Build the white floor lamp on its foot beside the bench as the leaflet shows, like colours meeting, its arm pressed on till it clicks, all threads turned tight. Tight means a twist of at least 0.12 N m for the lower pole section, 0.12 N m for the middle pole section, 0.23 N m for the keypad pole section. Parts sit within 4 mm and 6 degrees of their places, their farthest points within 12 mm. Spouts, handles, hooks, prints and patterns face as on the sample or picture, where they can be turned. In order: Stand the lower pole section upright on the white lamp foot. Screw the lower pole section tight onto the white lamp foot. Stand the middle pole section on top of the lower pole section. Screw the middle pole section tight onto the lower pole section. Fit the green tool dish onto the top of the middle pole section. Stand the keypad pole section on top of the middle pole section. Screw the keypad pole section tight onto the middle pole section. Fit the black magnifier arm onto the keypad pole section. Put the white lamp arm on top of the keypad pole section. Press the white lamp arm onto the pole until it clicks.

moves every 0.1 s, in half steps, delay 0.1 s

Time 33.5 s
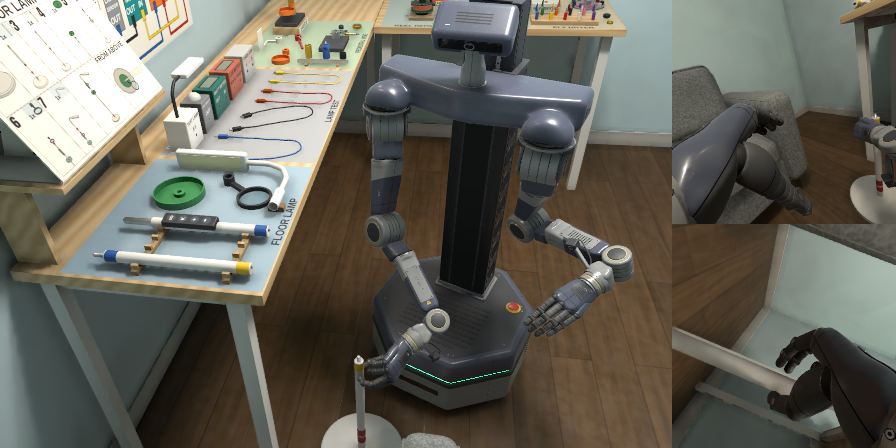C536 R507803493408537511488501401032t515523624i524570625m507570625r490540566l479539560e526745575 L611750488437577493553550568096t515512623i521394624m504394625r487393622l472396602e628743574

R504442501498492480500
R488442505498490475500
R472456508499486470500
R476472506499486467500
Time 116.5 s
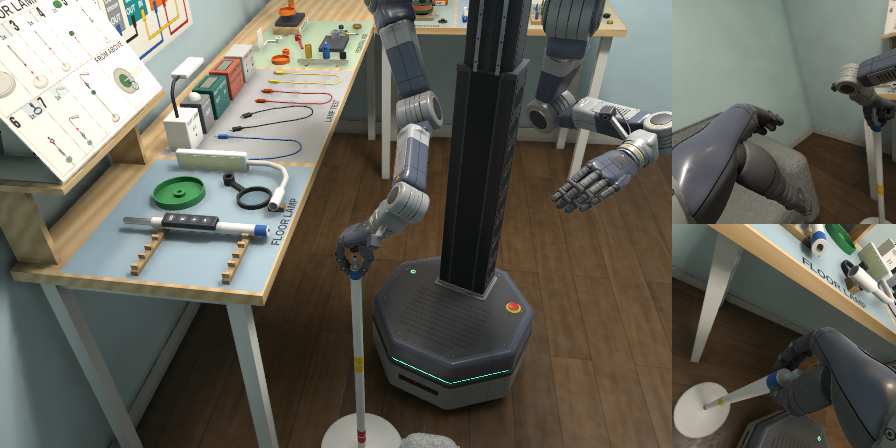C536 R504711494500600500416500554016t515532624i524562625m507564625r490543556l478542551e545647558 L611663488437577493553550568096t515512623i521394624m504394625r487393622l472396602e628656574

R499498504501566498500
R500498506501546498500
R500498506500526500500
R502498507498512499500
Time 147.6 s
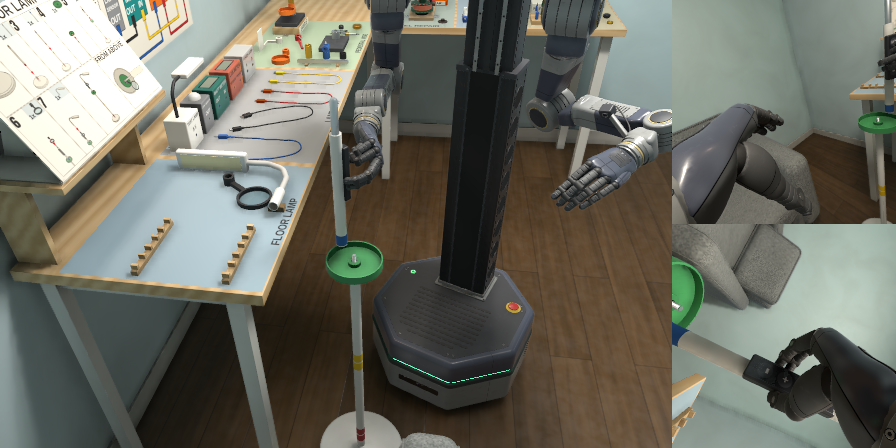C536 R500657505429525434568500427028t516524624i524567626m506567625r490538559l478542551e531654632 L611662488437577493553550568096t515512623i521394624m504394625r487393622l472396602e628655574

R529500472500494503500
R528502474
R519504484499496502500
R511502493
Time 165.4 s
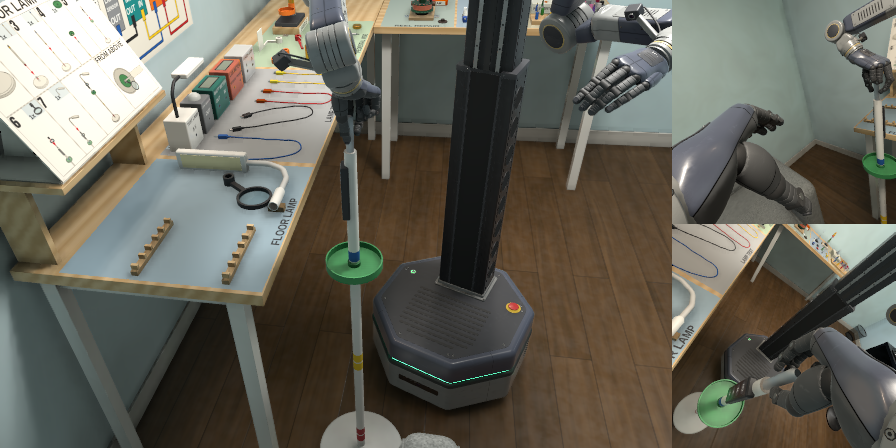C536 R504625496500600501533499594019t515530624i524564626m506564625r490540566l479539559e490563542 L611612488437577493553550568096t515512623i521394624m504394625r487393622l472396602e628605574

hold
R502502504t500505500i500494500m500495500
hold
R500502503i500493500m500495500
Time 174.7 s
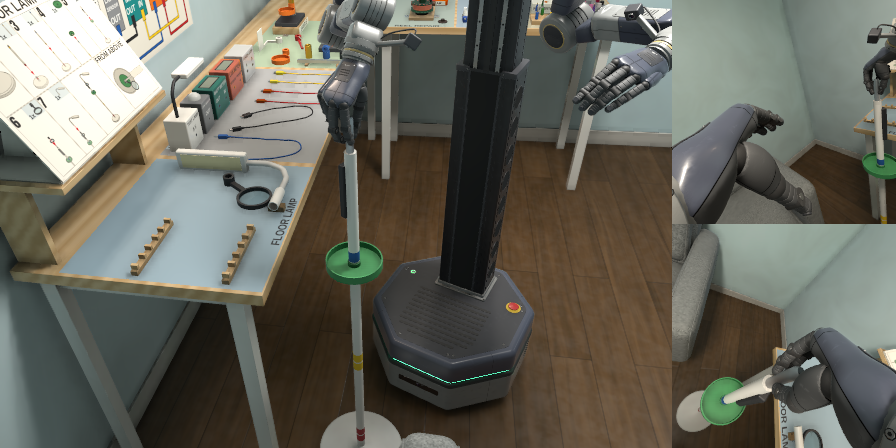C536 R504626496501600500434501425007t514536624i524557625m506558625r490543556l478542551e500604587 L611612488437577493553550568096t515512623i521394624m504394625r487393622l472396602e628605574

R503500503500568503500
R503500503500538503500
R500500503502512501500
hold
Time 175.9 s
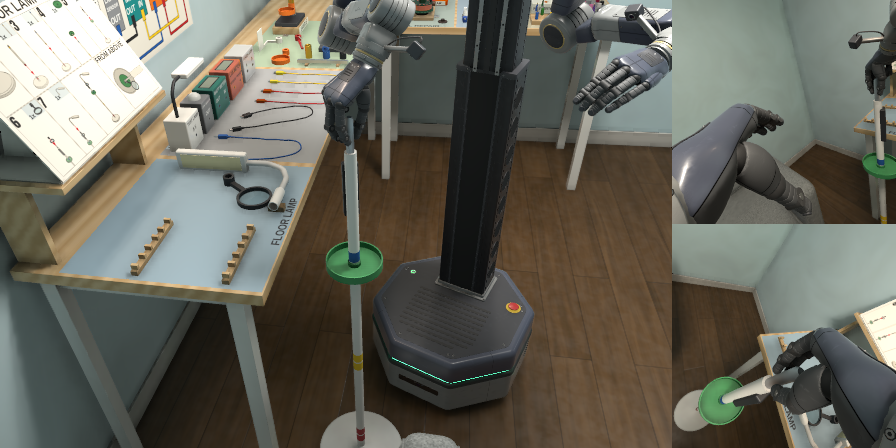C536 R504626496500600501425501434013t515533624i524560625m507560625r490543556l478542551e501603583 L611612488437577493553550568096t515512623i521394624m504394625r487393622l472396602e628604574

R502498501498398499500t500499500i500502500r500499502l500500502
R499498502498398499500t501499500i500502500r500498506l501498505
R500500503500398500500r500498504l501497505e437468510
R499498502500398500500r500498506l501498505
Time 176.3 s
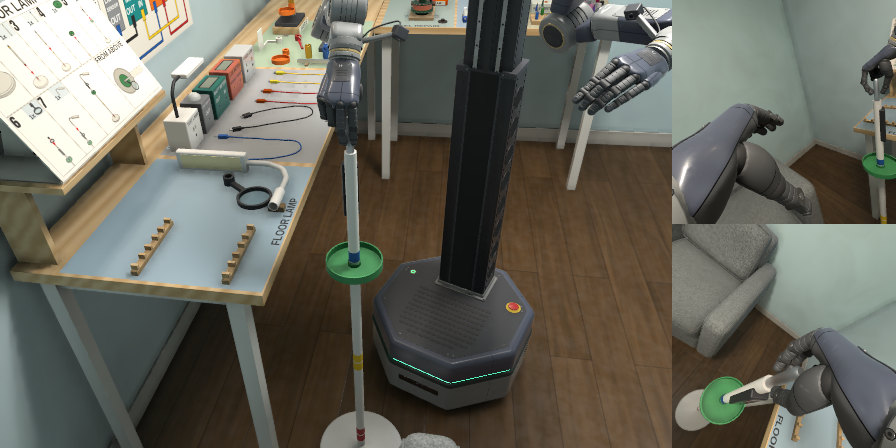C536 R504626496500600501493501400017t514531624i524563625m506563625r490542558l478541553e495603594 L611612488437577493553550568096t515512623i521394624m504394625r487393622l472396602e628604574

R499498502498396499500r500499505l500500503
R500496503498396499500r500499505l500500503
R502496501501398498500r500500502
R503496500501398498500r500500501
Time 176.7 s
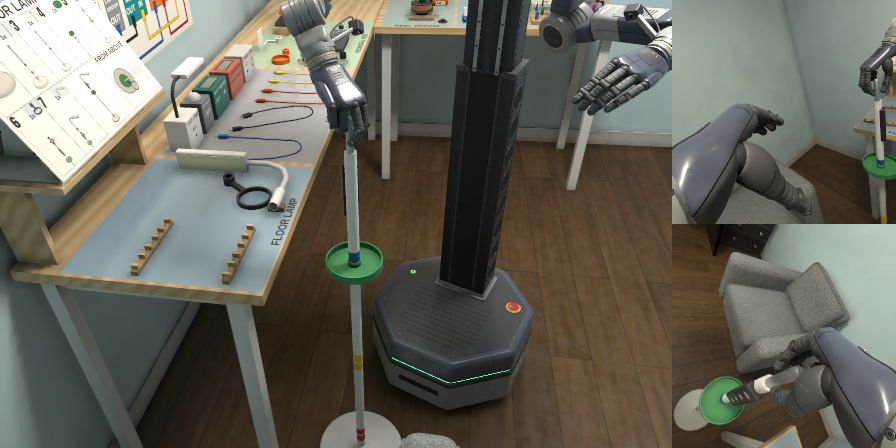C536 R503626496499600500565501424018t515530624i524564625m506563625r490540565l478540558e480592589 L611612488437577493553550568096t515512623i521394624m504394625r487393622l472396602e628605574

R503496500498396499500
R502498501498396499500
R502498501500398500500
R502498501500398500500e521436403
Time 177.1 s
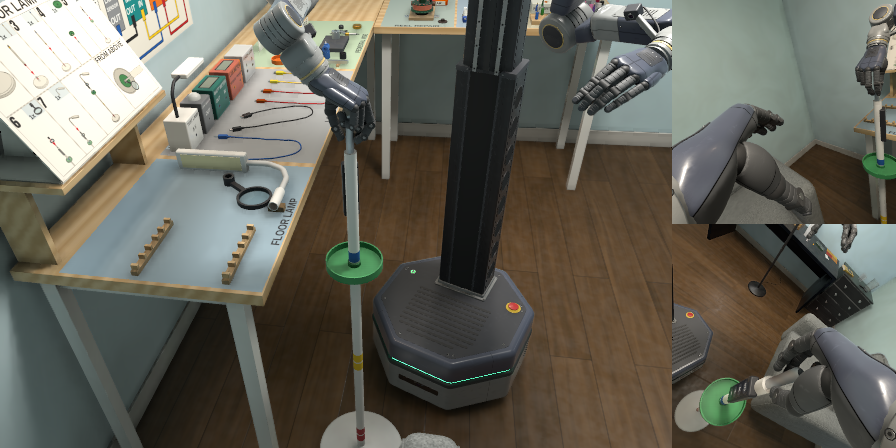C536 R503626496500600500600500493018t515530624i524564625m506563625r490540566l478539559e476579570 L611612488437577493553550568096t515512623i521394624m504394625r487393622l472396602e628604574

R502498501500398500500
R500496503500398500500
R502498504500400500500
R500498503500414500500
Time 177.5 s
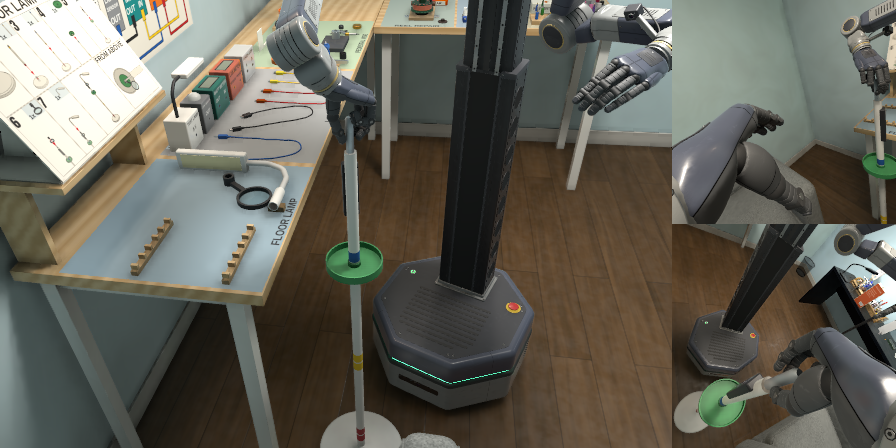C536 R504626496500600500575500566018t515530624i524564625m506563625r490540566l478539559e483567550 L611612488437577493553550568096t515512623i521394624m504394625r487393622l472396602e628605574

R500498503500434500500
R500498503500464500500e516484484
R499500504500488500500
hold
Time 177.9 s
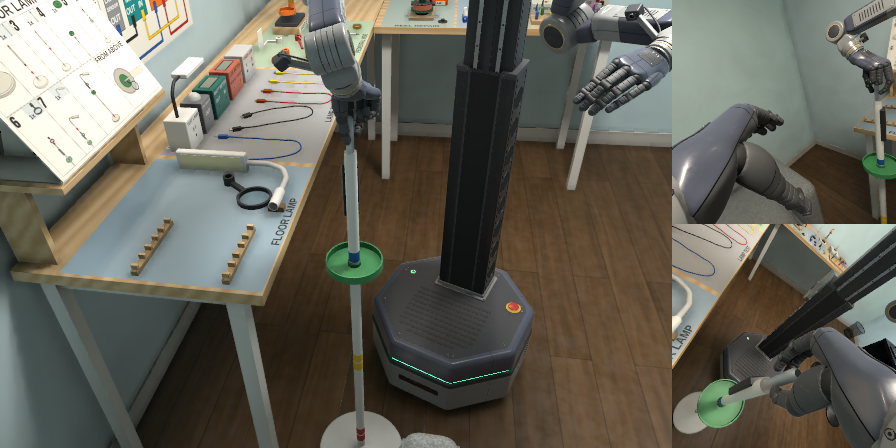C536 R504625496500600501534499594018t515530624i524564625m506563625r490540566l478539559e490563542 L611612488437577493553550568096t515512623i521394624m504394625r487393622l472396602e628605574

hold
R500500503t500504500i500496500m500496500
R500502503t500505500i500495500m500495500
Ri500495500m500495500
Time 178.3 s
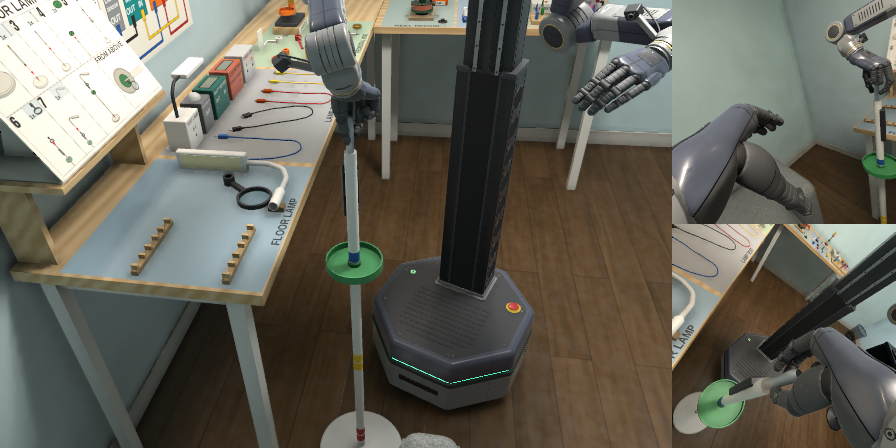C536 R504626496500600501534499594017t515531624i524563625m506563625r490540566l478539559e490562542 L611612488437577493553550568096t515512623i521394624m504394625r487393622l472396602e628604574

R500502503t500499500i500495500m500495500
R500502503t500499500i500495500m500499500
R500502503497504500500i500494500
R500502503497528500500t500502500i499499500m500499500
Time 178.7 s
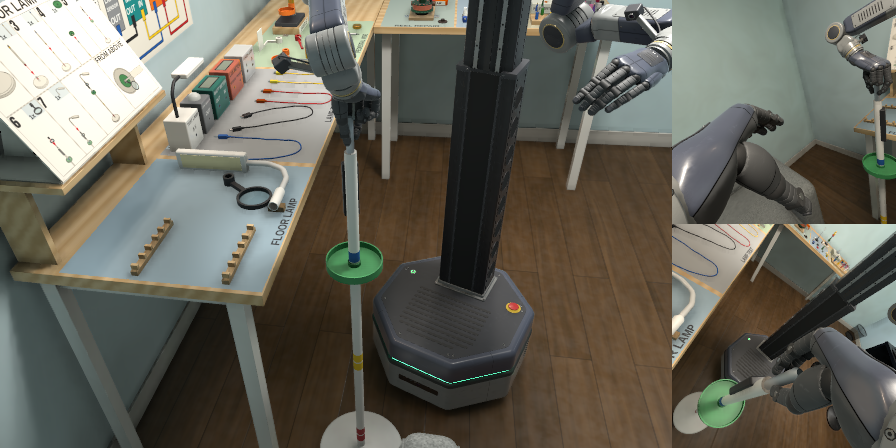C536 R504626496500600501534499594011t515531625i524557626m507558626r490540566l478539559e490562542 L611612488437577493553550568096t515512623i521394624m504394625r487393622l472396602e628604574

R500502503500556500500t501509498i499497499m500495499r500500499
R500500503500578500500t501514496i498496498m499493497r500500497l501500497
R500500503500594500500t502513496i499495498e454532558
R499500504500600500500t502513496r500500497
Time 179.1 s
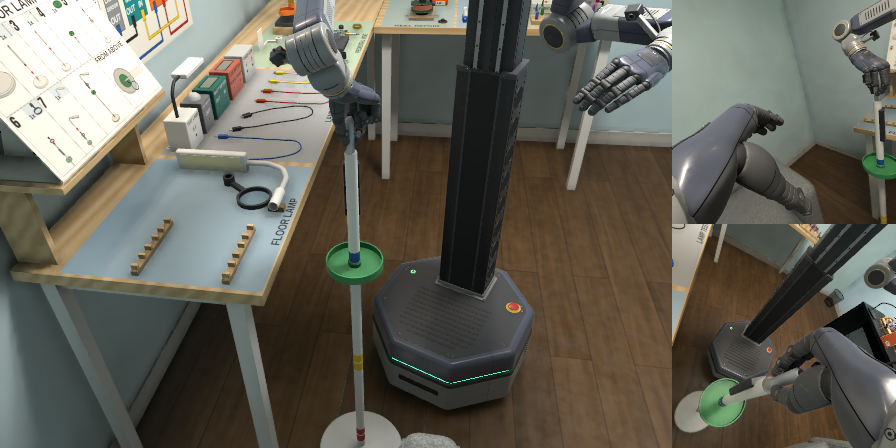C536 R504626496499600500567500575008t515533625i524555626m507557626r490540565l479539559e485566547 L611612488437577493553550568096t515512623i521394624m504394625r487393622l472396602e628604574

R499500504498602499500t502514495i499494497m500493496r500500497l501500498
R499500504498602499500t502515495i498493497l500500498e468554594
R500500503500602500500m500492497r500500497l500500498
R502500504500602500500r500500497l500500498
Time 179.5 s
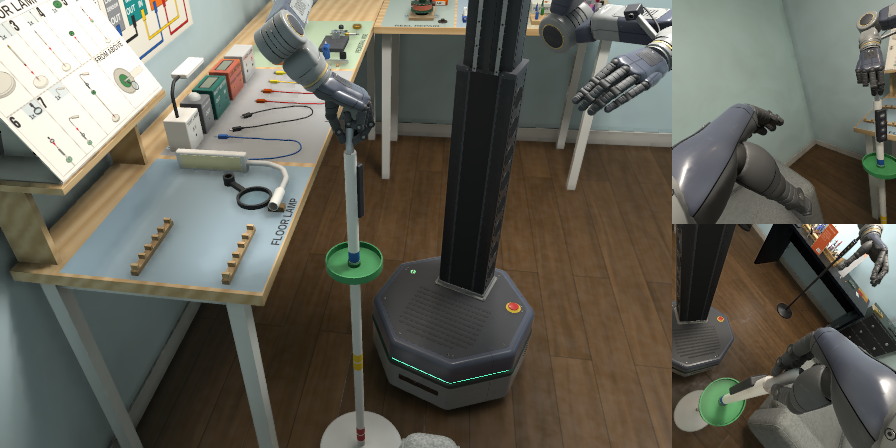C536 R503627496500600500600500506007t515534624i524555625m506557625r490540561l479539555e476577566 L611612488437577493553550568096t515512623i521394624m504394625r487393622l472396602e628604574

R502500504500602500500t502513496i499494498m499493497l500501498e508556590
R502500501500602500500t503515495i498493497m499492496r500501498l500501498
R502500501500602500500
R502500501501602498500r499501499l500501499
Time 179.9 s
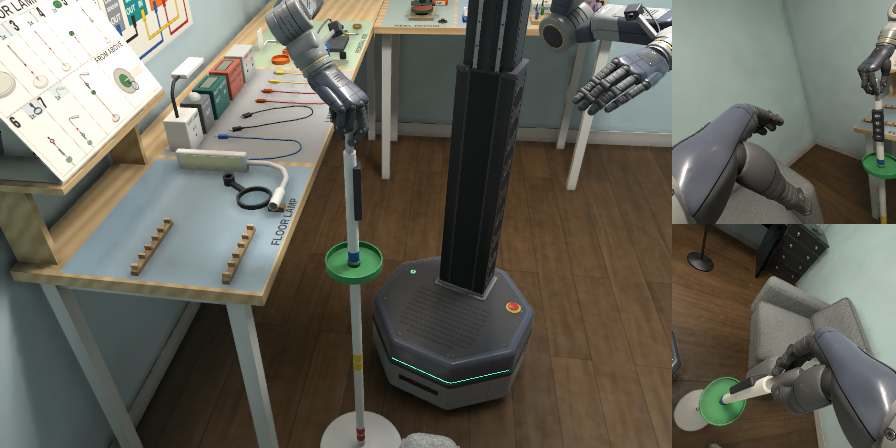C536 R503627496499600500575500434007t515534624i524555625m506557625r491540558l479540553e478589586 L611612488437577493553550568096t515512623i521394624m504394625r487393622l472396602e628604574

R502500501500602500500t502515495r499501499l500501499
R502500501500602500500
R500498503500604500500
R500500503502604501500r500501499
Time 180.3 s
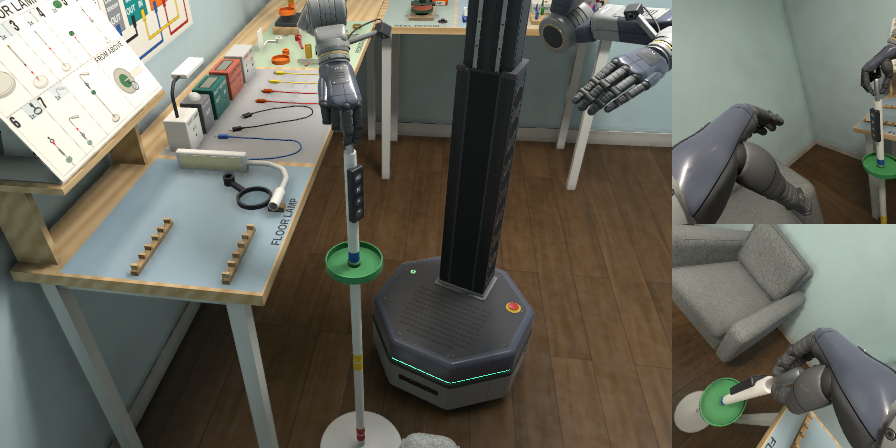C536 R504627496501600500507500400007t515534624i523556625m505557625r490541557l478541551e491601595 L611612488437577493553550568096t515512623i521394624m504394625r487393622l472396602e628605574

R500500503502602501500e532510456
R500500503502602501500
R499500502502600501500
R500498503502588501500
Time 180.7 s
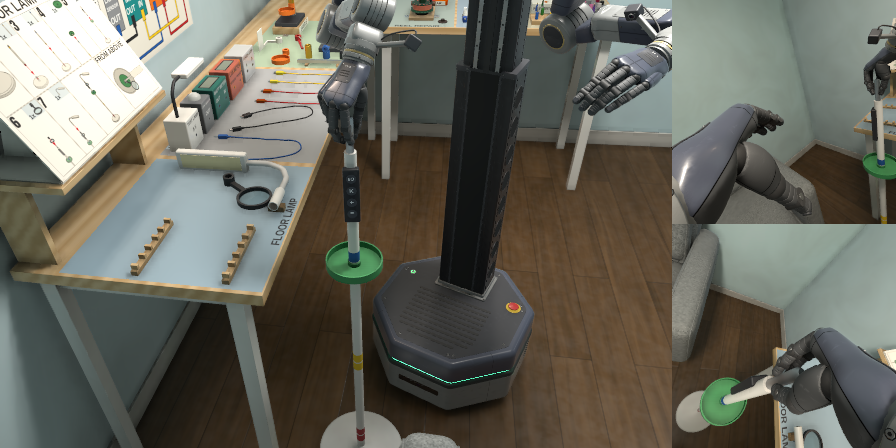C536 R504627496501600500434500425007t515534624i523556625m505557625r490542556l478541551e500604587 L611612488437577493553550568096t515512623i521394624m504394625r487393622l472396602e628605574

R500498503502568501500e506480437
R500498503500538500500
R502498504500512500500
hold
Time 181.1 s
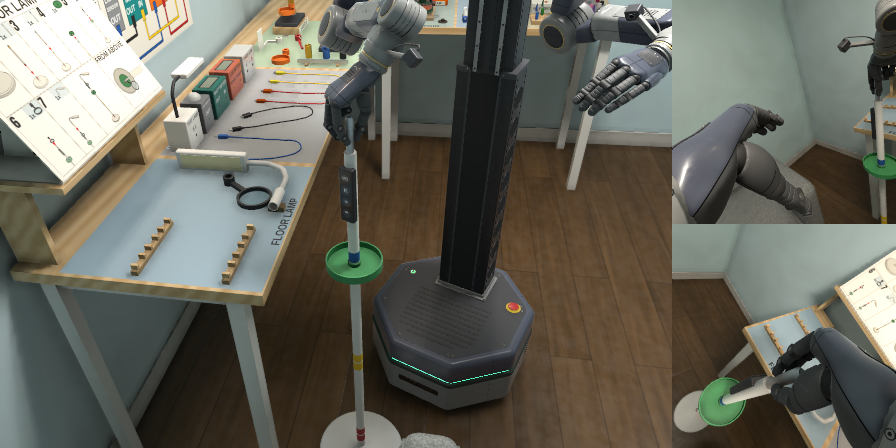C536 R504627496500600500406500467007t515534624i523556625m505557625r490542556l478541551e502601574 L611612488437577493553550568096t515512623i521394624m504394625r487393622l472396602e628604574

hold
R500496503t501511497i499494498m500494498r500501500
R500496503500496500500t500504499i500498499m500498499
R500496503500474500500t500499500i500501500m500501500r500499500
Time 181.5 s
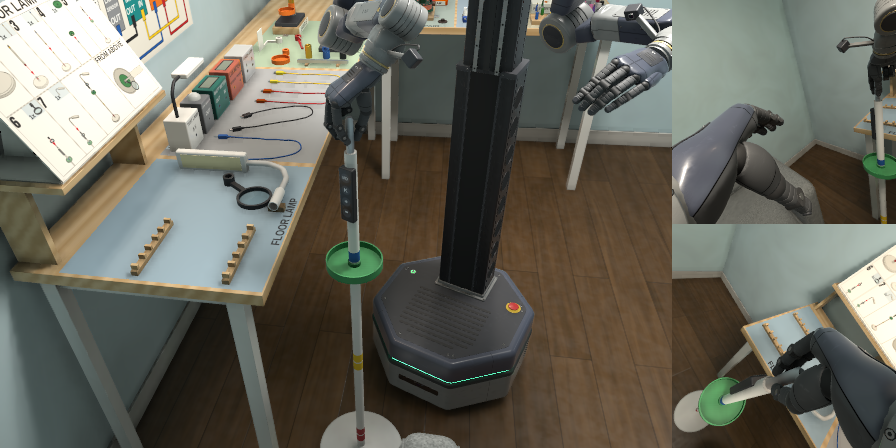C536 R504627496500600500406500467007t515534624i523556625m505557625r490542556l478541551e502601574 L611612488437577493553550568096t515512623i521394624m504394625r487393622l472396602e628604574

R500496503500446500500t500498500i500502500m500502500r500499500
R499498504500422500500t500497500i499503500m500503500e486514567
R499498504498406499500t500497500i499503500m500504500
R500498503498400499500
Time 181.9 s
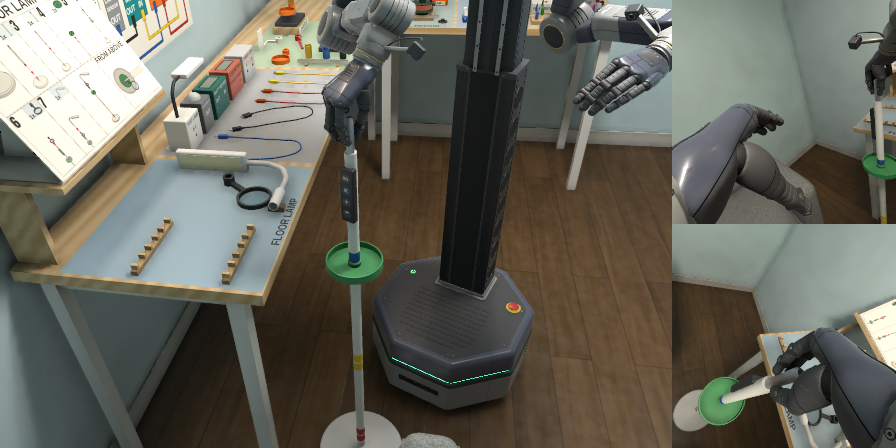C536 R504626496500600501424500435012t515531624i524559625m505559625r490542556l478541551e500603583 L611612488437577493553550568096t515512623i521394624m504394625r487393622l472396602e628604574

R502498501500398500500t499500500e470494548
R502498501500398500500t500501500
R499498502498400499500i500502500m500501500r500500501l500500501
R499500502500400497500i501502500r500499502
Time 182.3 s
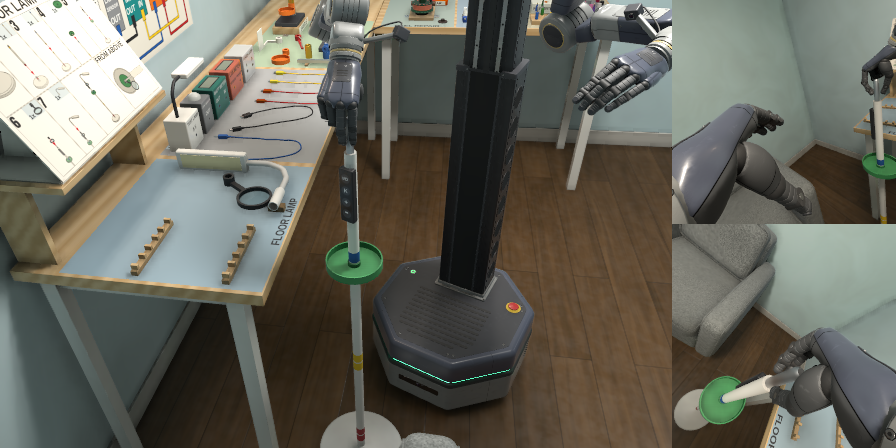C536 R504626496499600501492501400017t515530624i523561625m505562626r490542556l478541551e494602594 L611612488437577493553550568096t515512623i521394624m504394625r487393622l472396602e628604574

R500500503501398498500m500501500r500499504l501497503
R500498503498398499500t500499500i501501500m501501500r500499503l501498505
R500496503498400499500r500499506l500499503
R502496501501400498500l500500502
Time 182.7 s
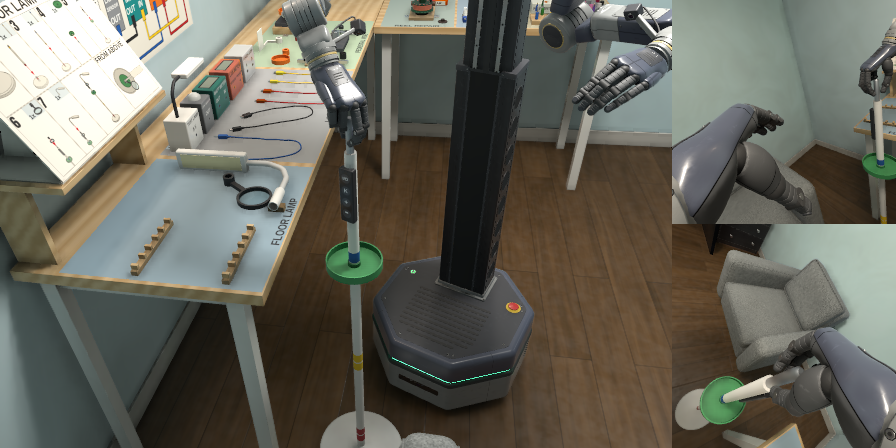C536 R503626496499600500563501423018t515531624i524563625m506563626r490541560l479539554e480592589 L611612488437577493553550568096t515512623i521394624m504394625r487393622l472396602e628604574

R503496500501398498500r500500504l500500502
R503496500498398499500r500500502e490438406
R502498501498398499500r500500502
R500498503500400500500l501500502
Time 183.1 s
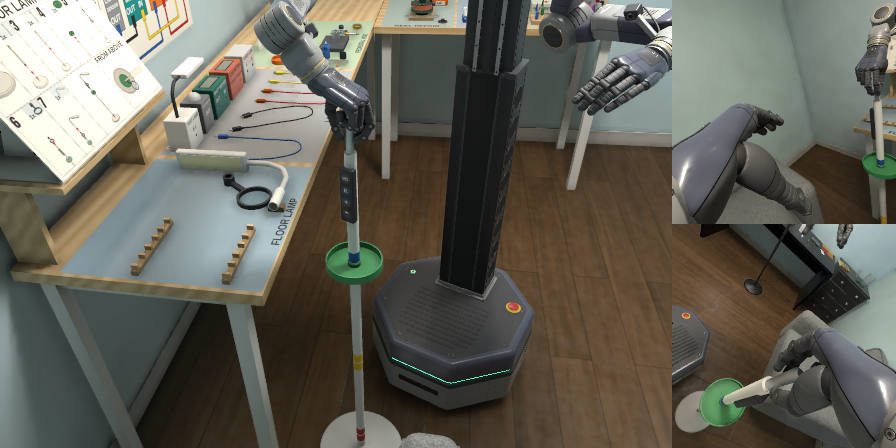C536 R504626496500600500599500489019t515530624i524563625m506564626r490540565l478539557e475579571 L611612488437577493553550568096t515512623i521394624m504394625r487393622l472396602e628605574

R502498501500402500500
R502498501500416500500
R502498504499434502500l500500501
R500498503499462502500e518478473
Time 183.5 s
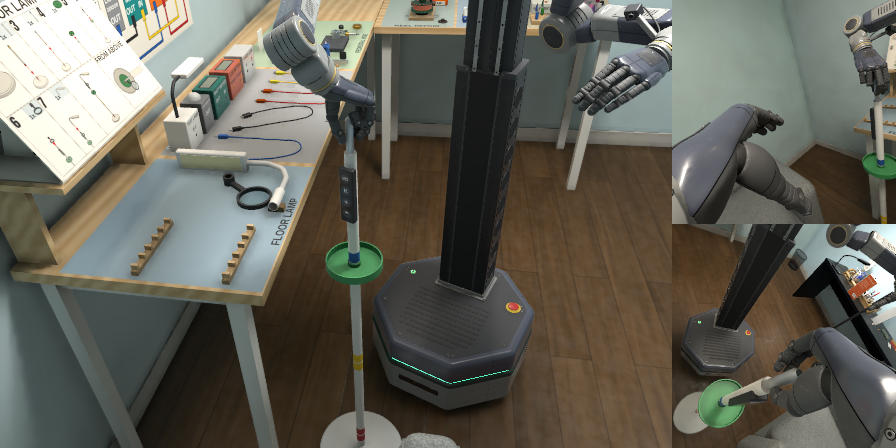C536 R504626496500600501582499558019t515530624i524563625m506564626r490540566l479539559e482568552 L611612488437577493553550568096t515512623i521394624m504394625r487393622l472396602e628605574

hold
hold
R499500504
Rt500504500i500495500m500495500
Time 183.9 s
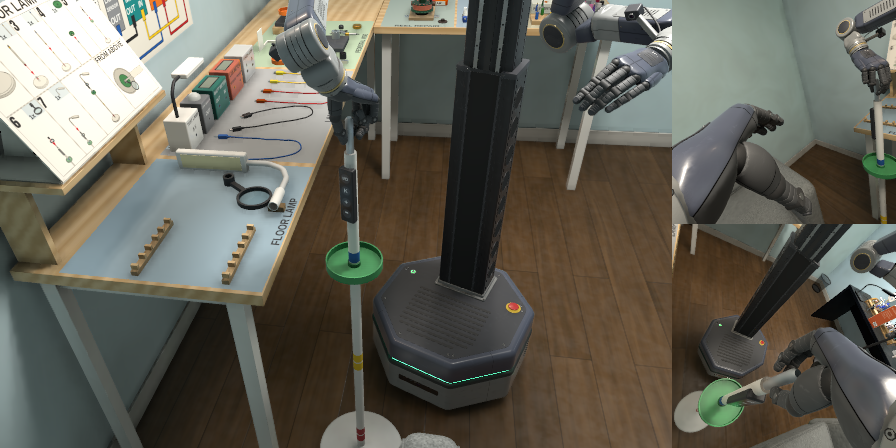C536 R504626496500600500571500571019t515530624i524563625m506564626r490540566l479539560e484566548 L611612488437577493553550568096t515512623i521394624m504394625r487393622l472396602e628604574

R500500503t500505500m500494500
R500502503i500494500m500494500
R500502503t500505500i500494500m500494500
R500502503t500499500i500494500m500499500
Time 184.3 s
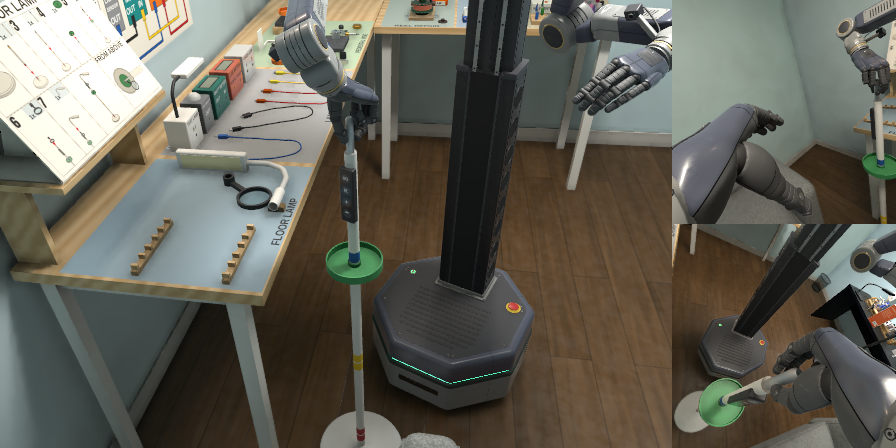C536 R504626496500600500571500570011t515533625i524559626m507559626r490540566l479539560e484566548 L611612488437577493553550568096t515512623i521394624m504394625r487393622l472396602e628604574

R500504503t500503499i499498499m500498499
R500504503500504500500t501510497i499497498m499496497r500501498l500500499
R500504503500526500500t502517495i498496498m499493497r500500497l501500497
R500502503500554500500t502518494i498494497m499492496
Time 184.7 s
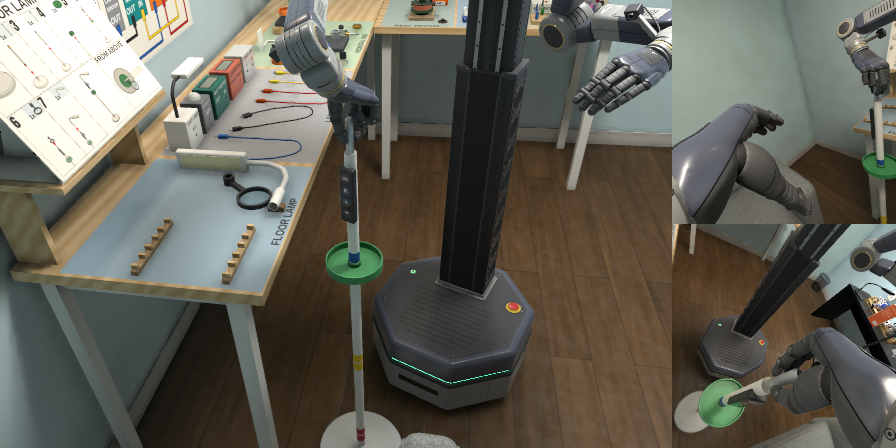C536 R504626496500600500572500570009t515532625i524556625m506557625r490540566l479539560e484566549 L611612488437577493553550568096t515512623i521394624m504394625r487393622l472396602e628604574

R499502504500578500500i498493498r500500497e463536563
R499502504498594499500i499492497r500500497l501500497
R500502503498600499500m500492497r500500497
R500502503500602500500t502515495r500500497e483556598
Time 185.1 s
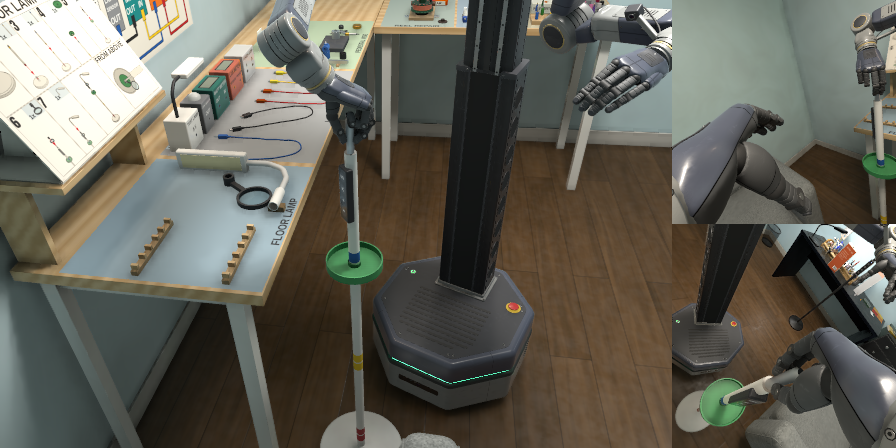C536 R504627496500600500598500522007t515535624i524556625m506557625r490540562l479539556e477574562 L611612488437577493553550568096t515512623i521394624m504394625r487393622l472396602e628605574

R502502504500604500500r500500497l500500498
R503502503500602500500
R502502501500602500500
R502502501500602500500r499501498l500501498e533550572
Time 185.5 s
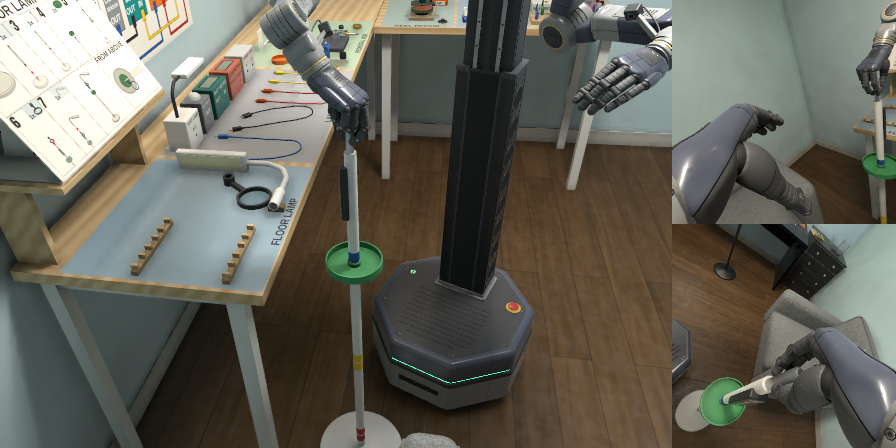C536 R503627496500600501585501448007t514534624i524555625m506557625r491540559l479539553e476586582 L611612488437577493553550568096t515512623i521394624m504394625r487393622l472396602e628605574

R503502503500602500500
R502502501500602500500
R502502501499602502500
R502502501499602502500r500502499l500501499
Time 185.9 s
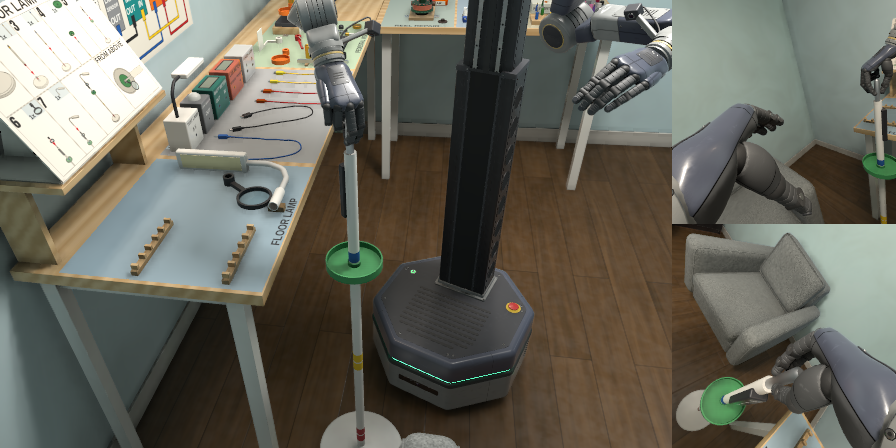C536 R504627496500600501524501403007t514534624i524555625m506557625r490540557l479540552e486597594 L611612488437577493553550568096t515512623i521394624m504394625r487393622l472396602e628604574

R502502501500602500500
R500502503500604500500e538514458
R500502503502604501500
R500502503502600501500
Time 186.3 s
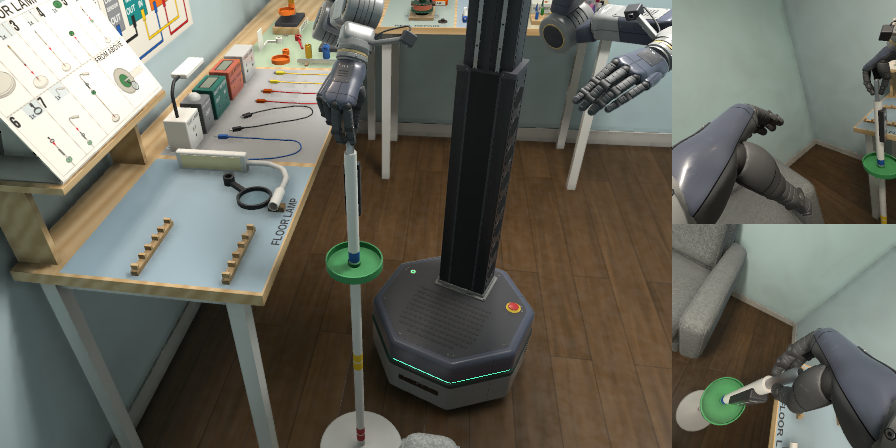C536 R504627496501600500449501414007t514534624i524555625m506557625r490542556l478541551e497603590 L611612488437577493553550568096t515512623i521394624m504394625r487393622l472396602e628605574

R502502501499586502500
R500502503499568502500
R502500504500538500500
R502500504502514501500
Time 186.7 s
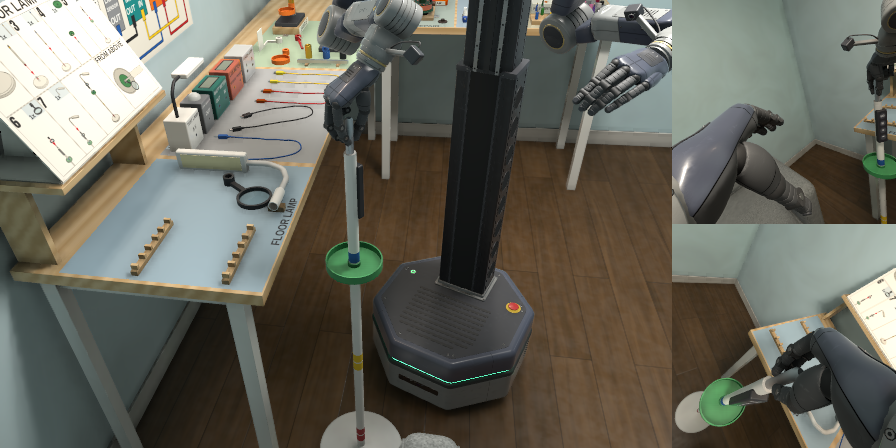C536 R503627496500600499408500462007t514534624i524555625m506557626r490542556l478541551e501601576 L611612488437577493553550568096t515512623i521394624m504394625r487393622l472396602e628605574

hold
Rt504516495r500501500l500501500
Rt503512496i498495498m500494497
Rt501504499i499498499m500498499l500500501
